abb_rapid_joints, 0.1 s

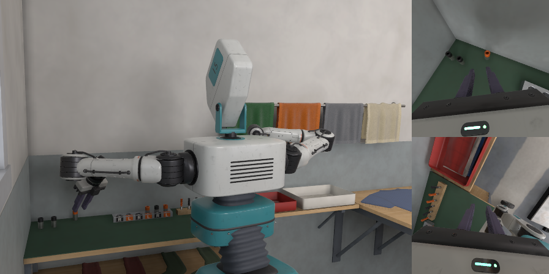R joints 113 72 -96 139 -82 93 -36, 327 -268 170, 14 -2 -99, -97 -22 -13, 34. L joints 90 59 -100 93 -125 64 -110, 619 414 85, 53 25 -81, 42 -91 0, 35. Torso joints 328. Base. Camera -1044 706 609, 87 -48 -13, -48 -88 2
T_ROB_R: MoveAbsJ [112.7,72.3,-96.1,138.6,-81.5,92.7,-36.3], vmax, fine, tool0;
T_ROB_R: g_MoveTo 34.0;
T_ROB_L: MoveAbsJ [89.7,59.5,-99.9,93.1,-124.7,63.5,-110.3], vmax, fine, tool0;
T_ROB_L: g_MoveTo 35.0;
Set_torso [328.1];
Set_base [0.0,0.0,0.0];

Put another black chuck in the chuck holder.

T_ROB_R: MoveAbsJ [112.7,72.3,-96.1,138.5,-81.6,92.7,-36.4], vmax, fine, tool0;
T_ROB_L: MoveAbsJ [89.1,59.9,-99.7,89.5,-125.0,62.6,-110.8], vmax, fine, tool0;
